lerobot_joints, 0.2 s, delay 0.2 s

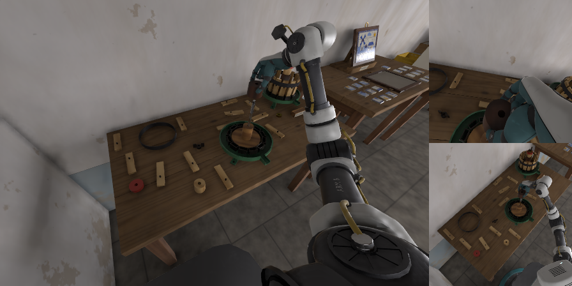R joints 50 50 97 60 -98 31, 542 -436 343, 9 38 -92, 97 -23 0, 32, tips 15 14 124, 14 78 125, 6 45 62, -10 43 56, -22 42 51. Torso joints 311. Base. Head -26 43. Camera 95 -43 631, 61 -32 -72, -44 -90 2
{"j1.pos": 50.5, "j2.pos": 50.4, "j3.pos": 96.5, "j4.pos": 60.3, "j5.pos": -98.2, "j6.pos": 30.8, "grip.pos": 34, "thumb_x.pos": 15.1, "thumb_y.pos": 14.2, "thumb_z.pos": 124.3, "index_x.pos": 14.4, "index_y.pos": 77.7, "index_z.pos": 125.5, "middle_x.pos": 6.2, "middle_y.pos": 45.4, "middle_z.pos": 62.4, "ring_x.pos": -10.1, "ring_y.pos": 43.4, "ring_z.pos": 55.6, "little_x.pos": -22.0, "little_y.pos": 41.8, "little_z.pos": 50.7, "t1.pos": 310.6, "forward.pos": 0.0, "left.pos": 0.0, "turn_left.pos": 0.0, "pan.pos": -25.9, "tilt.pos": 43.0}

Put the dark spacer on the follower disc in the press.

{"j1.pos": 48.1, "j2.pos": 52.7, "j3.pos": 96.7, "j4.pos": 63.2, "j5.pos": -95.8, "j6.pos": 30.5, "grip.pos": 18, "thumb_x.pos": 14.1, "thumb_y.pos": 29.1, "thumb_z.pos": 122.3, "index_x.pos": 16.4, "index_y.pos": 61.7, "index_z.pos": 122.5, "middle_x.pos": 6.2, "middle_y.pos": 44.6, "middle_z.pos": 62.9, "ring_x.pos": -10.2, "ring_y.pos": 43.7, "ring_z.pos": 55.3, "little_x.pos": -21.6, "little_y.pos": 41.8, "little_z.pos": 50.7, "t1.pos": 310.6, "forward.pos": 0.0, "left.pos": 0.0, "turn_left.pos": 0.0, "pan.pos": -25.9, "tilt.pos": 43.1}
